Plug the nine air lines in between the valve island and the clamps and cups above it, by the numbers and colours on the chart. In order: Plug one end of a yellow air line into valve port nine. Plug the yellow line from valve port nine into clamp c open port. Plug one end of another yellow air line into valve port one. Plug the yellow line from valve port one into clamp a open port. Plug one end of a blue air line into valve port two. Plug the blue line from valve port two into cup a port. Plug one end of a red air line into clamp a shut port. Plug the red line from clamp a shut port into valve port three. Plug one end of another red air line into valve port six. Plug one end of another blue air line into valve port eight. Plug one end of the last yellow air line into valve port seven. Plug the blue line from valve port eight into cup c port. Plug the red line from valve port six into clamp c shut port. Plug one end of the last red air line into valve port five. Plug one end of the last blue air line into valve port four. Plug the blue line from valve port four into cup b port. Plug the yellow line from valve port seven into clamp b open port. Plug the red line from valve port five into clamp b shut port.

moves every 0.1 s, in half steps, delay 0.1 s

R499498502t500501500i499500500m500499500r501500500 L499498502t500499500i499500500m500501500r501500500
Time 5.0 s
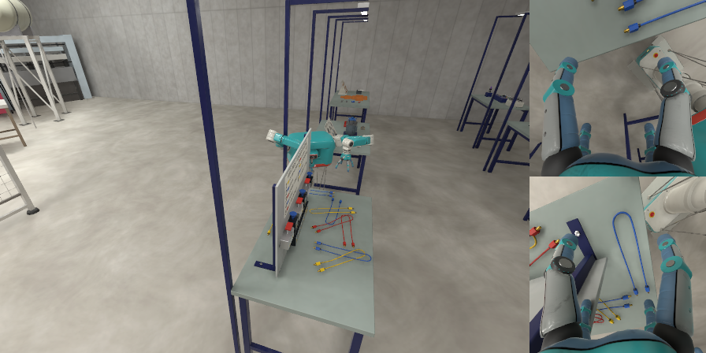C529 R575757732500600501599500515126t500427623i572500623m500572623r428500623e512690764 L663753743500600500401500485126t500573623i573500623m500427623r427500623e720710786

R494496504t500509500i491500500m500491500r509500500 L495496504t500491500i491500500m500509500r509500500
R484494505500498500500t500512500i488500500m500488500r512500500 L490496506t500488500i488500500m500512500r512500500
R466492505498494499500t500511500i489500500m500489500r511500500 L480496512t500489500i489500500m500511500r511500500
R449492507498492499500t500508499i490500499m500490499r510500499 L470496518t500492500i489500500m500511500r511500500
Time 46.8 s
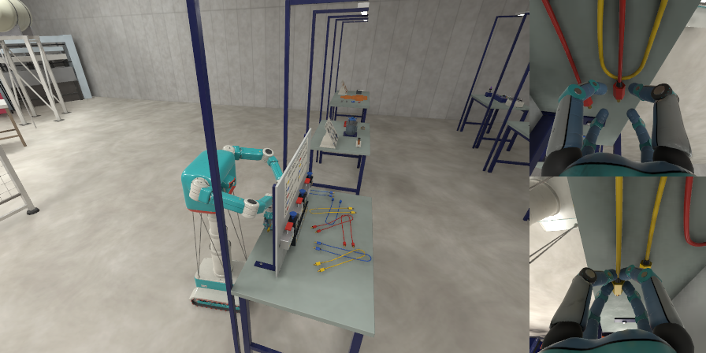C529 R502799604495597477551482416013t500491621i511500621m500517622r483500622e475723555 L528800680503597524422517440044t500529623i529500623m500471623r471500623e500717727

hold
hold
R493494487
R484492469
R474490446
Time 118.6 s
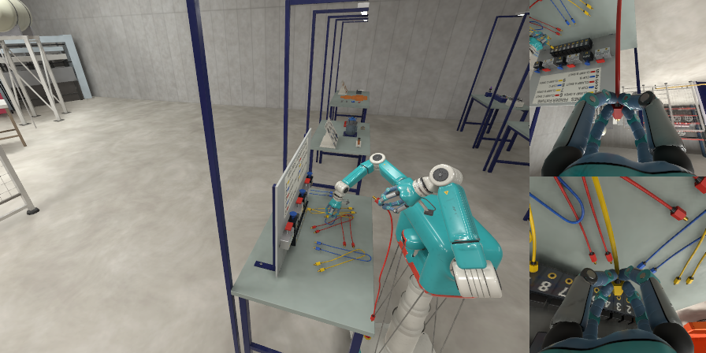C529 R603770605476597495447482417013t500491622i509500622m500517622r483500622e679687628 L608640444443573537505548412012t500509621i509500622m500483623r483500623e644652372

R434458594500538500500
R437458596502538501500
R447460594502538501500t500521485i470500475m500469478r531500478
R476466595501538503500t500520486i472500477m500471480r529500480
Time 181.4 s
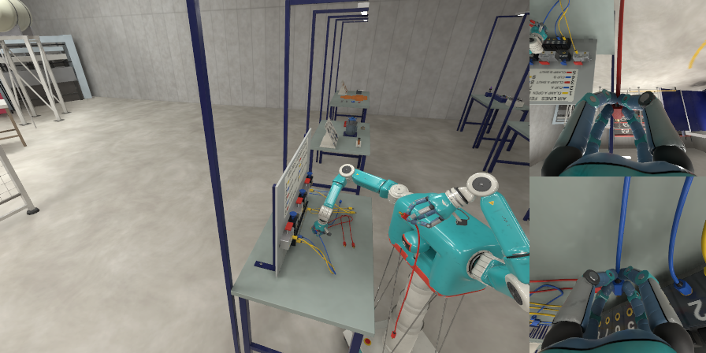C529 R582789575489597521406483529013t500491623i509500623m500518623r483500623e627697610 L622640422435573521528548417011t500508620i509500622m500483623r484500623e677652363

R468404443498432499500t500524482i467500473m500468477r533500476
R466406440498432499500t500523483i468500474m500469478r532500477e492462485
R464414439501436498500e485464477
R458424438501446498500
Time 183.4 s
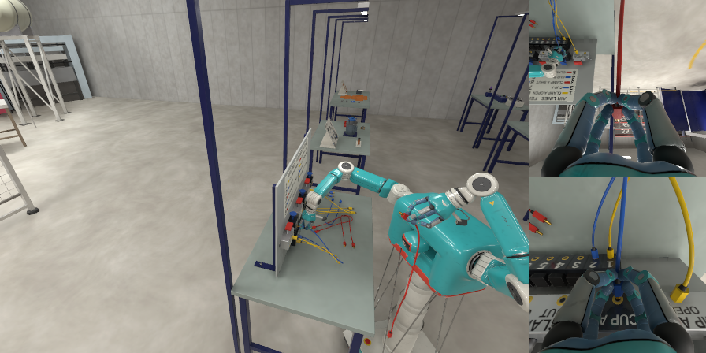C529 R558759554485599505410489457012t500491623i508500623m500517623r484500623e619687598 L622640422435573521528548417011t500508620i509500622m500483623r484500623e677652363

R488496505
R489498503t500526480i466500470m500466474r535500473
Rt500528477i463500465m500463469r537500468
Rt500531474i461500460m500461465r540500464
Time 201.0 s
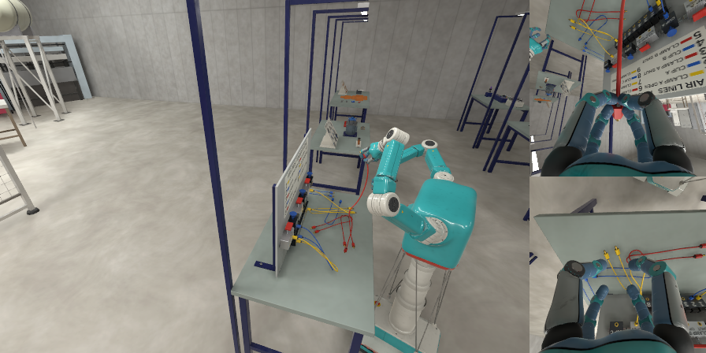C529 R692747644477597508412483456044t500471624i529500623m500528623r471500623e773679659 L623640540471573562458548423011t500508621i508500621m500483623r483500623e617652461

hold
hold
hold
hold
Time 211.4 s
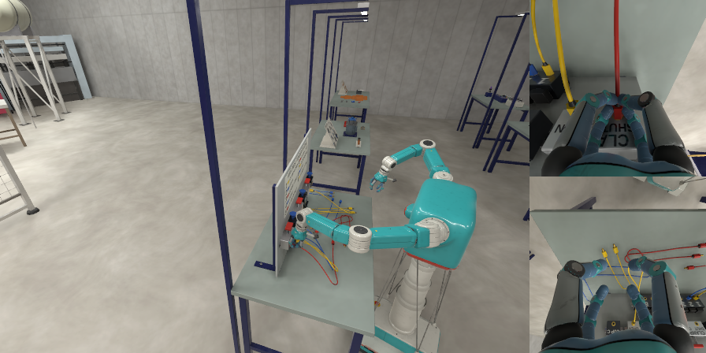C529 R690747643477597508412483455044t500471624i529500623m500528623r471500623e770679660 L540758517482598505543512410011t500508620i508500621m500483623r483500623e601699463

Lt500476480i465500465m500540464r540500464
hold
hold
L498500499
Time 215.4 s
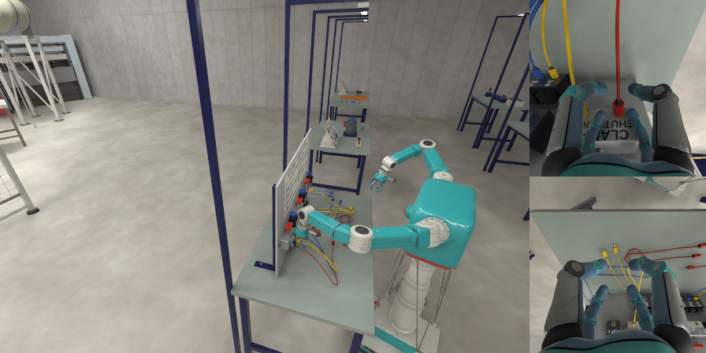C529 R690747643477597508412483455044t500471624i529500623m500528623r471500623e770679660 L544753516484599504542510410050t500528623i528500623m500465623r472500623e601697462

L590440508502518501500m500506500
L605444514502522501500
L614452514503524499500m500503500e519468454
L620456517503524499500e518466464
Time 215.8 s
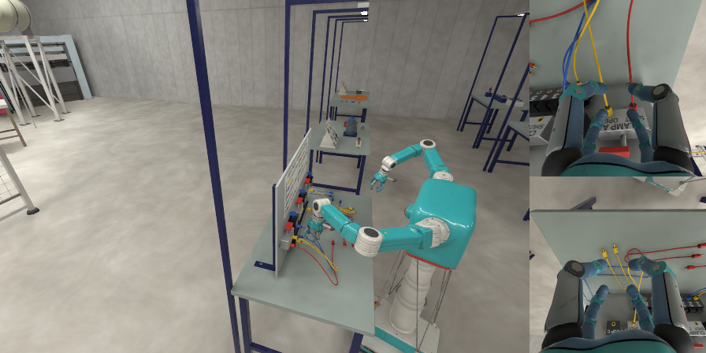C529 R691747643477597508412483455044t500471624i529500623m500528623r471500623e770679660 L566740518484598508528512405045t500528623i529500623m500471623r471500623e606689448

L623460518503524499500
L623464518503526499500
L624466517503526499500
L621472515502524501500
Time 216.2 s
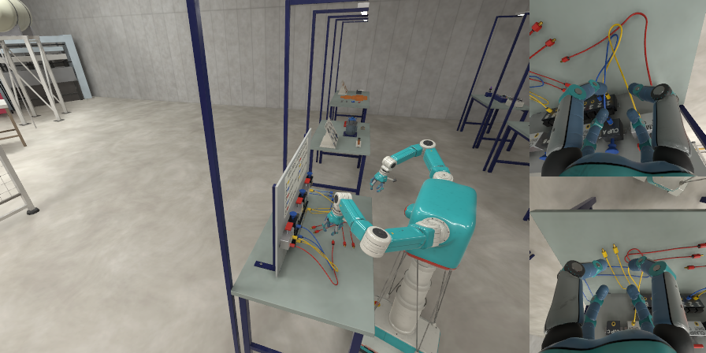C529 R691747643477597508412483455044t500471624i529500623m500528623r471500623e770679660 L589734521485598512512514402044t500528623i529500623m500471623r471500623e608684444

L613480516502522501500
L588490512503518499500
L559494508503512499500
L530496502501506498500
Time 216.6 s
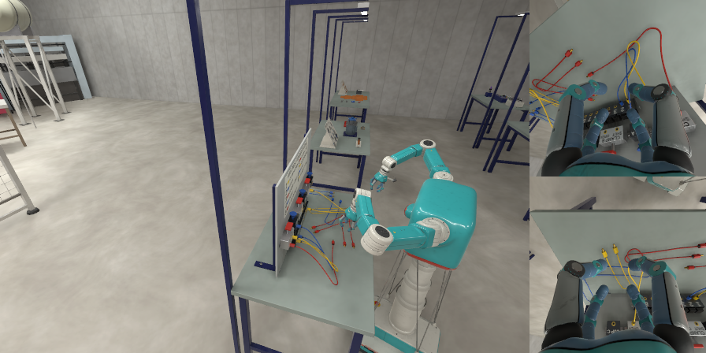C529 R691747643477597508412483455044t500471624i529500623m500528623r471500623e770679660 L611731524486598515497515401044t500528623i529500623m500471623r471500623e609682444

L511498501
hold
L500498500
hold
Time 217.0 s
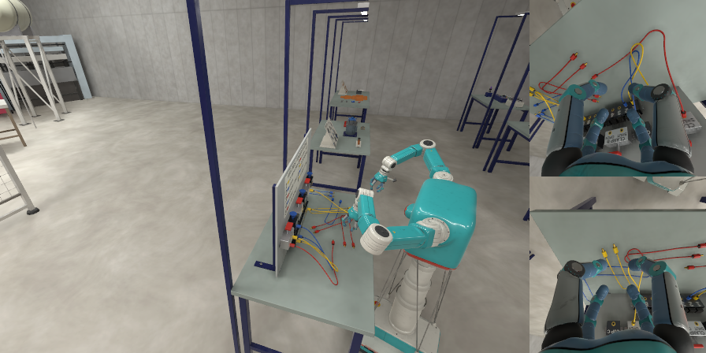C529 R691747643477597508412483455044t500471624i529500623m500528623r471500623e770679660 L613731524487598516496515401044t500528623i529500623m500471623r471500623e609682444

B500500505
B500500514
B500500527
B501501539
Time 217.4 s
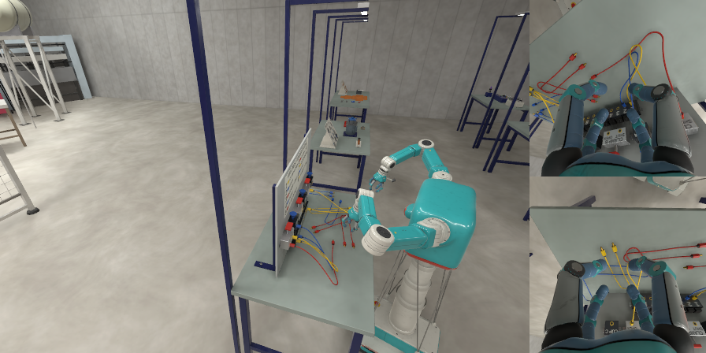C529 R688747643477597507413483453044t500471624i529500623m500528623r471500623e769679661 L613731522487598515498515401044t500528623i529500623m500471623r471500623e610682443

R499498497 L502498496 B501502548
B501503557
R498498499 B501504565
L501496498 B501506571
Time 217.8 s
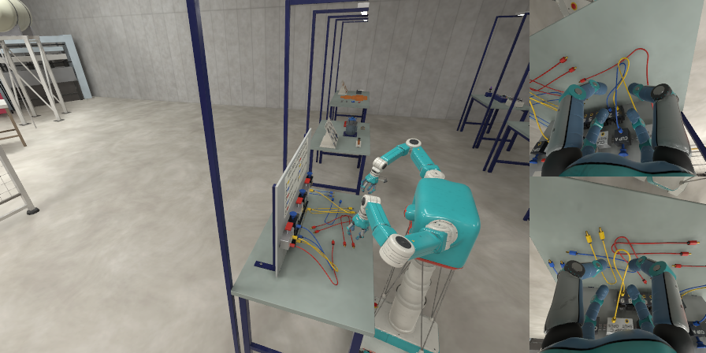C529 R671747636476597504422483440044t500471624i529500623m500528623r471500623e750679667 L615731506484598513513515402044t500528623i529500623m500471623r471500623e622682429

B501508573
L501498498 B501510576
R498498499 B501513577
L501498498 B501515575
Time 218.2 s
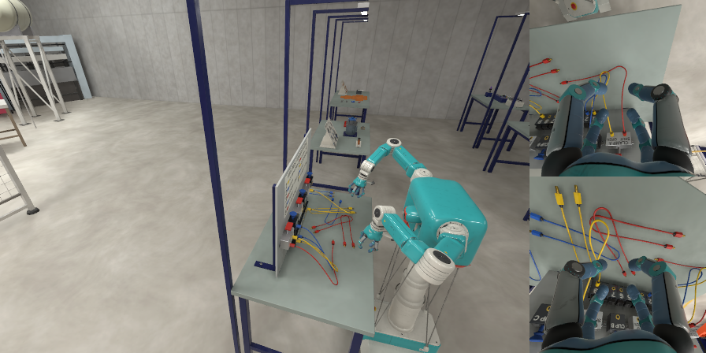C529 R647747623476597498437483424044t500471624i529500623m500528623r471500623e718679670 L622731483482598509535515407044t500528623i529500623m500471623r471500623e646682410

B502517571
B501520565
B501522560
B502524558
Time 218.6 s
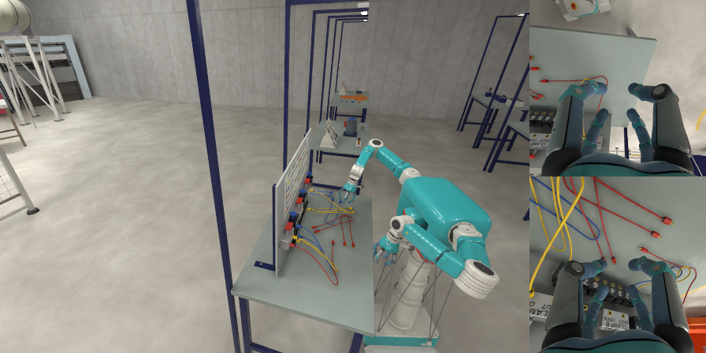C529 R626747605477597493455483412044t500471624i529500623m500528623r471500623e680679666 L634731463480598505555515418044t500528623i529500623m500471623r471500623e678682396

B503525552
R501498498 B504527541
R502498501 L499498502 B505528529
B505530513
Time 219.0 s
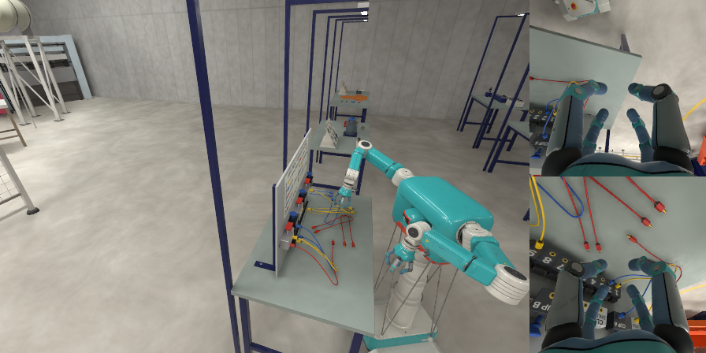C529 R617747592478597490467483407044t500471624i529500623m500528623r471500623e665679660 L643731452480598502565515425044t500528623i529500623m500471623r471500623e693682392

R501498503
L502496501
hold
hold
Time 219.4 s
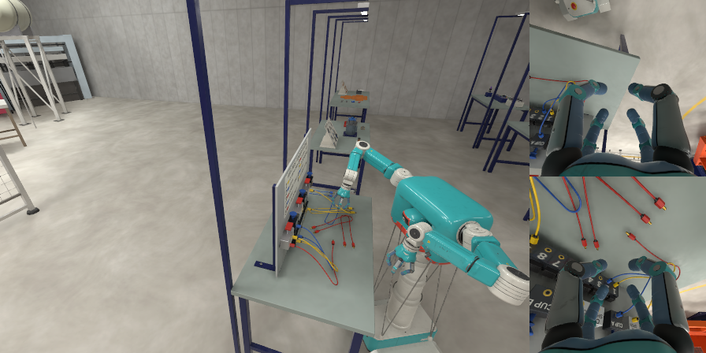C529 R616747591478597489468483407044t500471624i529500623m500528623r471500623e661679659 L642731452480598502565515426044t500528623i529500623m500471623r471500623e695682391

hold
R498498490500512500500 B500500500
R495502479500526500500
R493512470500544500500
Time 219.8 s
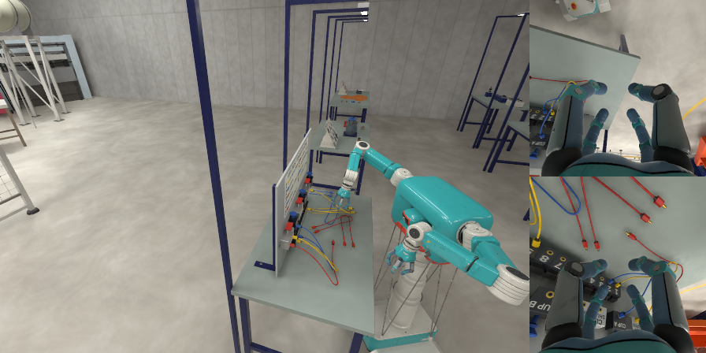C529 R616747590478597491463483409044t500471624i529500623m500528623r471500623e661679659 L643731452480598502566515426044t500528623i529500623m500471623r471500623e695682392

R488528467498562499500
R485548468498574499500
R490562475500580500500
R496566478499580502500e447532446
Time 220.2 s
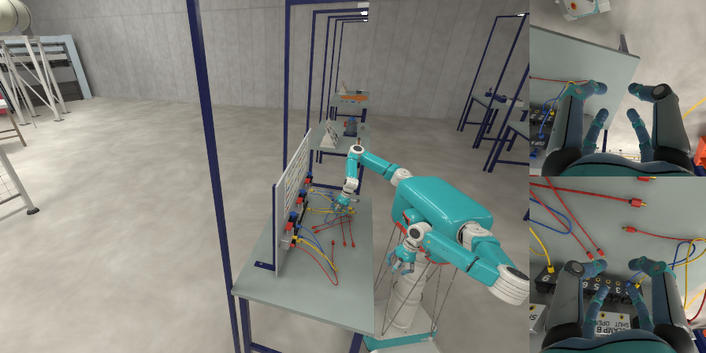C529 R613755584476597502425483436044t500471624i529500623m500528623r471500623e650682650 L642731452480598502565515426044t500528623i529500623m500471623r471500623e695682391

R496568478497578501500
R491568478497580501500
R490570479498582499500
R493568478498580499500
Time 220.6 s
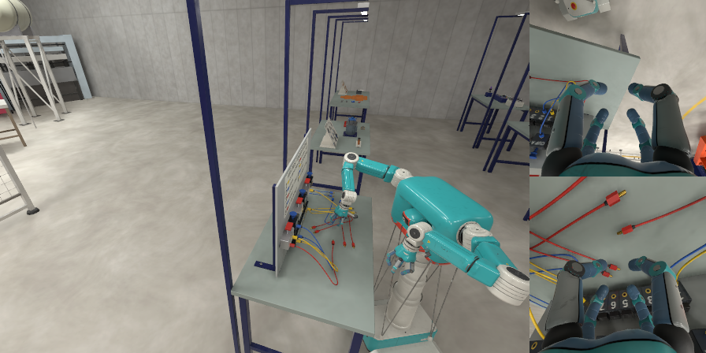C529 R611770580481597515402483489044t500471624i529500623m500528623r471500623e639691638 L642731452480598502565515426044t500528623i529500623m500471623r471500623e695682391

R494568477500580500500
R490566475500580500500e477554445
R489564474499578502500e483550451
R490562475497576501500e489554456
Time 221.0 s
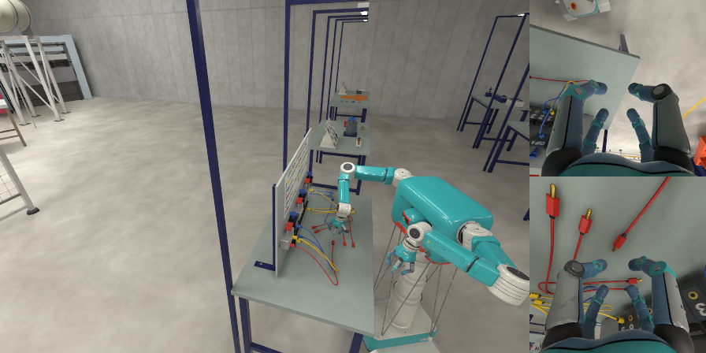C529 R609785575493597524413483545044t500471624i529500623m500528623r471500623e632703627 L642730452480598502565515426044t500528623i529500623m500471623r471500623e695681391

R492560476498570499500e493554461
R491540482499552502500
R497526489499534502500
R498510495499516502500
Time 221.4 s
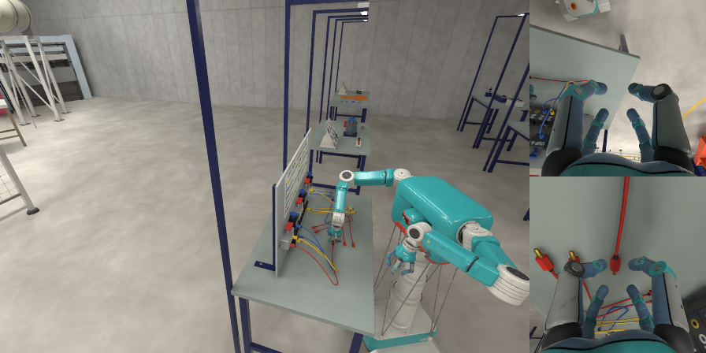C529 R607797570504597524441483579044t500471624i529500623m500528623r471500623e630713618 L642731452480598502565515426044t500528623i529500623m500471623r471500623e695682391

hold
R502496501500500500500
R502496501
R502500501t500503500i497500500m500497500r503500500
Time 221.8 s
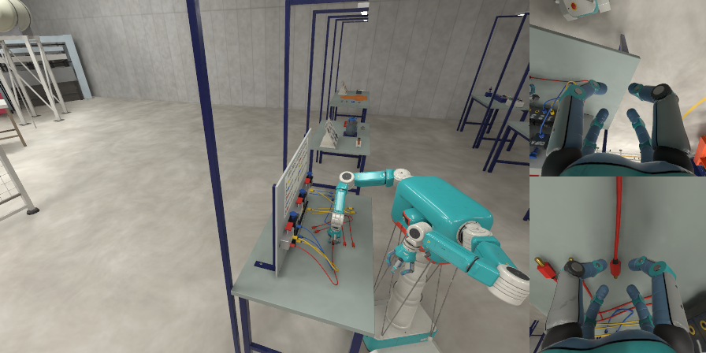C529 R607798570505597524445483582044t500471624i529500623m500528623r471500623e630715617 L642731452480598502565515426044t500528623i529500623m500471623r471500623e695681391

R504510500t500506498i492500498m500492498r507500498
R506524501t500502500i498500500m500498500r503500500
R505534503
R505536503
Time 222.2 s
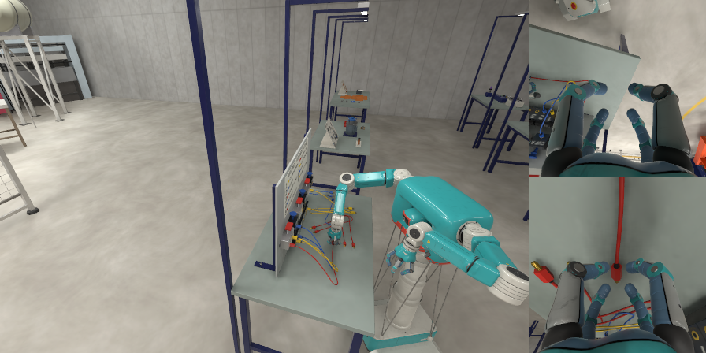C529 R608802570505597524445483582036t500475623i524500623m500524623r475500622e631716617 L642731452480598502565515426044t500528623i529500623m500471623r471500623e695681391

R504530500i501500500
R502520501
R500510500
R501508503
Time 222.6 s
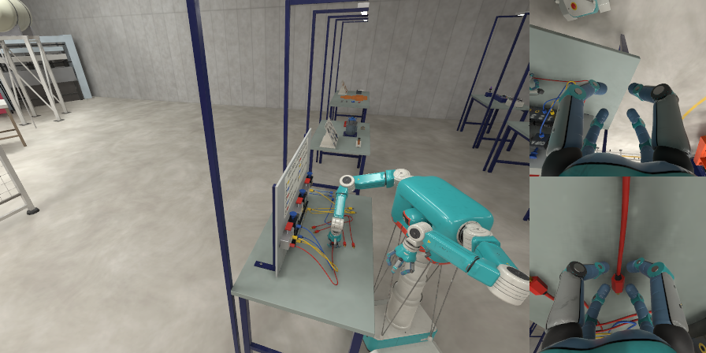C529 R608807570505597523445483582036t500476622i525500623m500526623r475500623e631720616 L643730452480598502565515426044t500528623i529500623m500471623r471500623e695681391

hold
Rt500497501
Rt500502501i498500501m500495500r504500500
R501502503t500503501i497500501r505500500
R499498502i496500501m500494500
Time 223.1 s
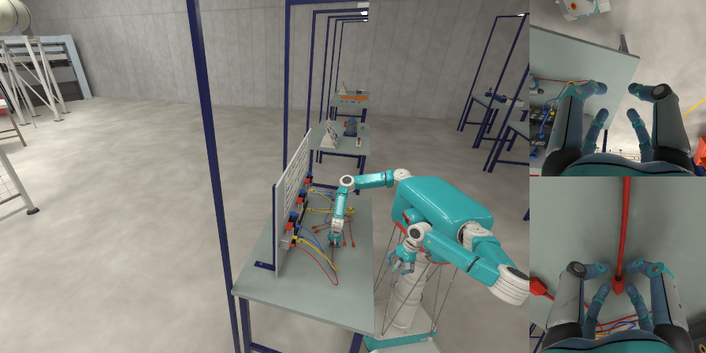C529 R608807569505597523445484582035t500476622i525500623m500525623r475500623e631721616 L643731452480598502565515426044t500528623i529500623m500471623r471500623e695681391

R499502502t500504501i496500500m500494500r505500500
R502506501t500504500i495500500m500494500r505500500
Rt500504500i495500500m500494500r505500500
R503506504t500504500i496500500m500499499r500500499
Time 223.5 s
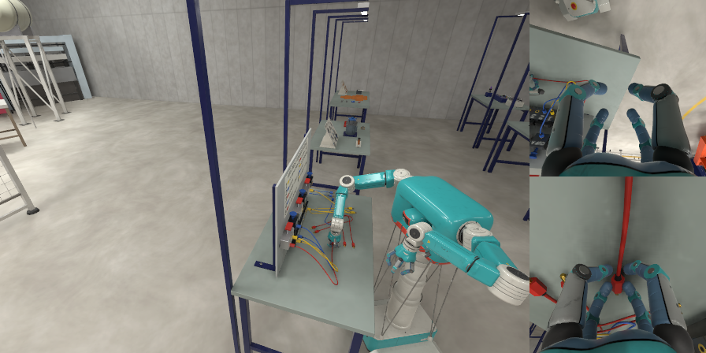C529 R608807569505597523445483582023t500482623i520500623m500519624r480500623e631721615 L642731452480598502565515426044t500528623i529500623m500471623r471500623e695681391

Ri496500500m500500499r500500499
Rt500503500i496500500
Rt500503501i496500501
Rt500503501i496500501
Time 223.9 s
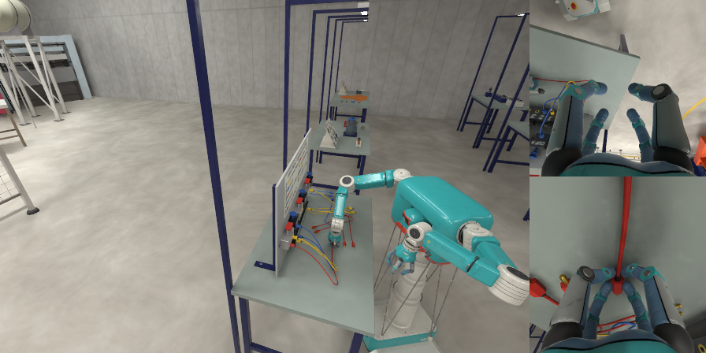C529 R608807569505597523445483582018t500487622i514500623m500519623r480500623e631721615 L642731452480598502565515426044t500528623i529500623m500471623r471500623e695681391

Rt500498501i496500500
Ri494500500
hold
Rt500512494i483500490m500483492r516500492
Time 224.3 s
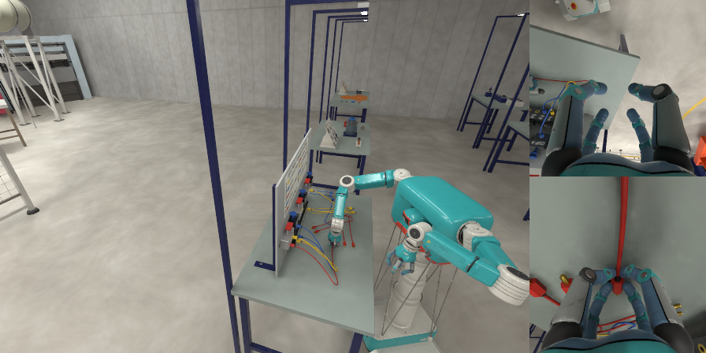C529 R608807569505597523445483582018t500488623i512500624m500519623r480500623e631721615 L642731452480598502565515426044t500528623i529500623m500471623r471500623e695681391

R503502504t500523485i470500475m500468478r532500479
R504496502t500530476i462500460m500461466r540500466
R504484502i463500462r539500467
R502468501t500524483i468500471m500467475r534500475
